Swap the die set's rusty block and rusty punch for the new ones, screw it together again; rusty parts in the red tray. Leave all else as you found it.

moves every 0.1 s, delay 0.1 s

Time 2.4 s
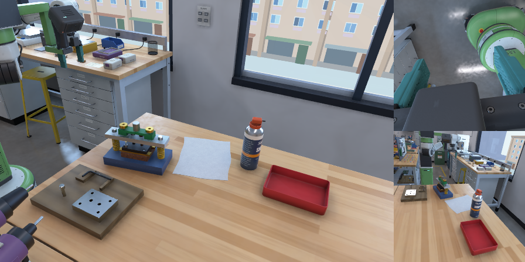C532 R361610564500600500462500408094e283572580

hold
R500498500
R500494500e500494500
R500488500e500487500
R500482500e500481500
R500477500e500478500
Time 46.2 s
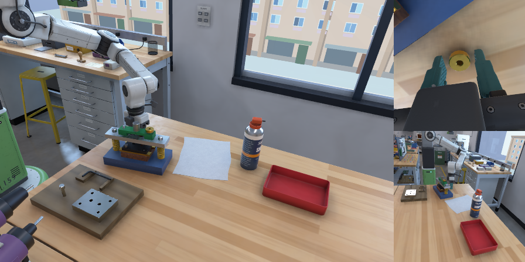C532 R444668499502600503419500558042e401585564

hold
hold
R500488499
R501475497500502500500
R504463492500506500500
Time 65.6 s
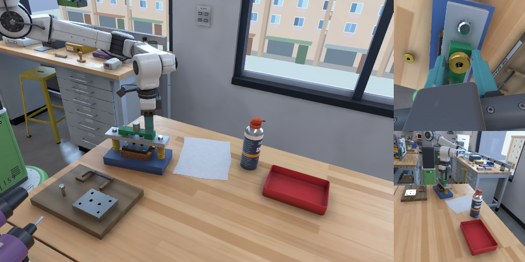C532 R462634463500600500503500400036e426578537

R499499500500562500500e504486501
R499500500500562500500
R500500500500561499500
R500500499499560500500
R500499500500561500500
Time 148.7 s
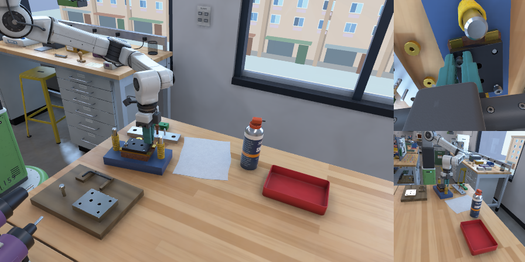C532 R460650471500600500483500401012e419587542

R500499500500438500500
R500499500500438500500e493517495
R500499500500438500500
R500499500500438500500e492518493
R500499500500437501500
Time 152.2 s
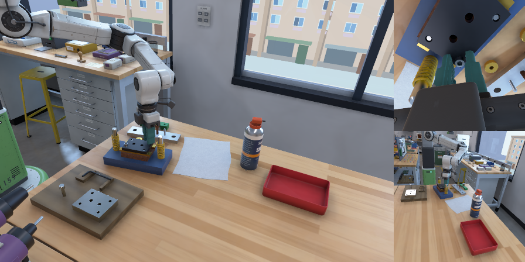C532 R460650470500600500453500588019e425572542

R500499500500555500500
R500500500500536500500
hold
R500500500
hold
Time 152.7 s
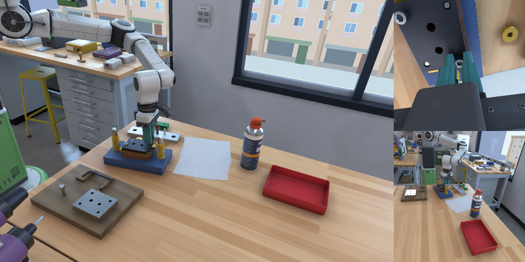C532 R460650470500600500526500597012e426569542

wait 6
R500501500
Re501498499
hold
hold
R500501500500477500500
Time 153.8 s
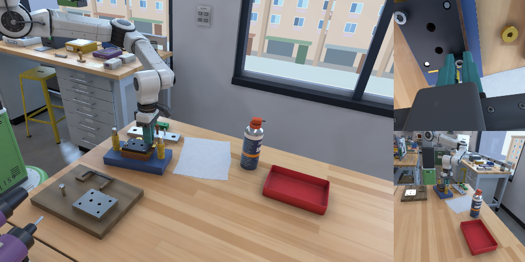C532 R460650470500600500525500597012e426568542

R500501500500453500500e498506501
R500501500500441500500
R500501500500440500500
R500501500500440500500e497510501
R500501500500440500500
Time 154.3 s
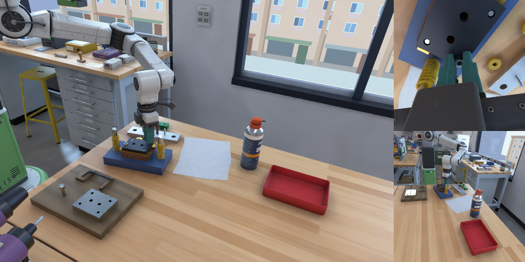C532 R460650471500600500444500583012e425572542

R500501500500440500500
R500501500500440500500e496510501
R500501500500440500500
R500501500500440500500
R500501500500440500500e495513500
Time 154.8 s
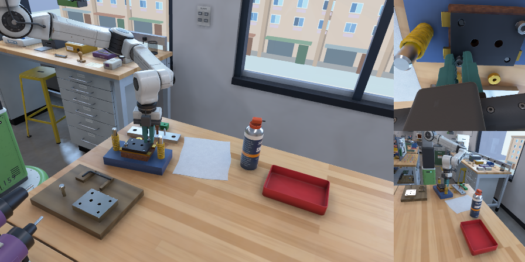C532 R460650471500600500400500491012e423577543

R500501500500440501500
R500501500500440501500e495513499
R500501500500440500500
R500501500500440500500
R500501500500440500500e494515498
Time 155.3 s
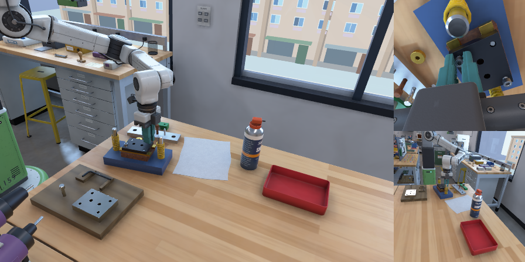C532 R460650471500600500460500408012e421583542

R501501500500440500500
R501501500500440500500
R501501500500440500500e493517497
R500501500500440500500
R500501500500440500500
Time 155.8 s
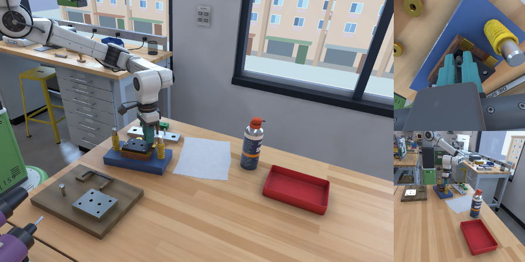C532 R460650470500600500561500421012e417592541

R500500500500440500500e492518494
R500499500500440500500
R500498500500444500500e493515493
R500498500500465500500
R500499500500486500500
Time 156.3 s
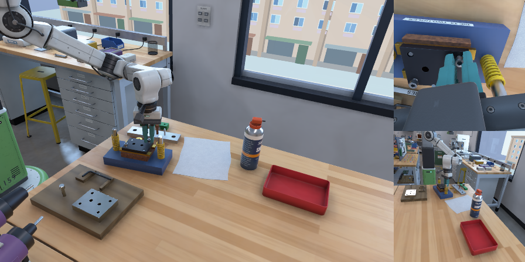C532 R460649470500600500599500511012e413601538

hold
hold
R500500500500501500514
R500502500
hold
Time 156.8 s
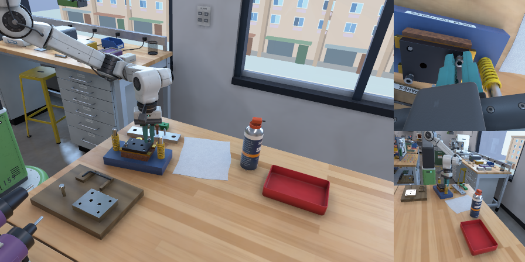C532 R460650470500600499599500516012e413602538

hold
hold
hold
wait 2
R500493500500512500500
R499485500500525500500
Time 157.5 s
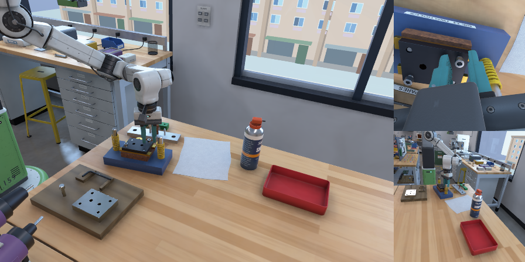C532 R460650470500600499599500514026e412602537

R499476500500536500500e512478507
R497471499500543500540e513473508
R494472497500549500540e512473508
R489479496500552500540e509477507
R487492495500554500540e505484506
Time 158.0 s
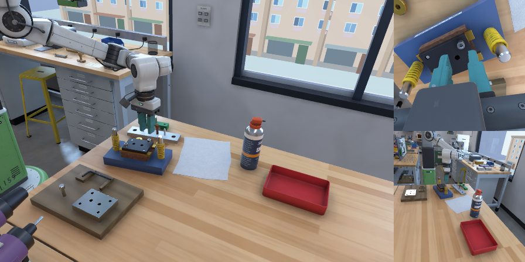C532 R458637470500600500583500444026e418591541

R487504495500555500540e502490505
R488516494500555500540e500495504
R488522495500553500540e500498502
R489522496500545500534e499500501
R492517497500535500500e500499501
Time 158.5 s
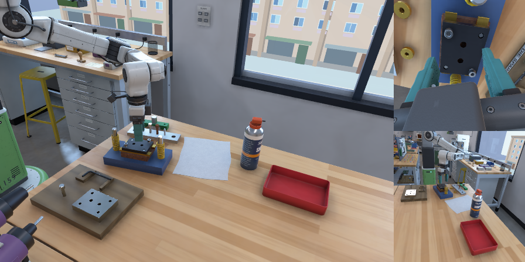C532 R452643467500600500501500400067e419586543

R496509498500520500500
R498503499
hold
hold
hold
R500508500
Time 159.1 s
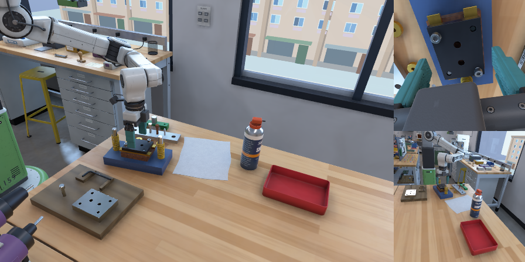C532 R450647467500600500476500403088e419586543

R500516500
R500518500
R500515500
R500509500
hold
